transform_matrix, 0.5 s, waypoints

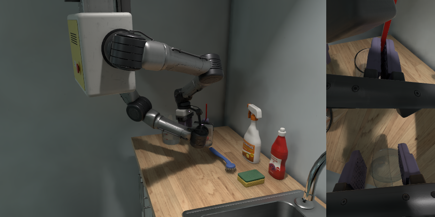R 436 96 114, 5 -9 -99, -88 -48 0, 49. L 518 32 145, 70 71 7, 72 -70 0, 5. Base. Camera -215 -1036 663, 40 86 -32, 91 -42 -2
right matrix: 0.481 -0.876 0.046 0.436 -0.871 -0.483 -0.091 0.096 0.102 0.003 -0.995 0.114; gripper: 0.049
left matrix: -0.053 0.717 0.695 0.518 -0.052 -0.697 0.715 0.032 0.997 0.002 0.074 0.145; gripper: 0.005
base: 0.000 0.000 0.000

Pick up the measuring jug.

right matrix: 0.488 -0.871 0.049 0.436 -0.867 -0.491 -0.089 0.095 0.102 0.001 -0.995 0.103; gripper: 0.046
left matrix: -0.048 0.717 0.696 0.517 -0.048 -0.697 0.715 0.032 0.998 0.001 0.068 0.138; gripper: 0.006
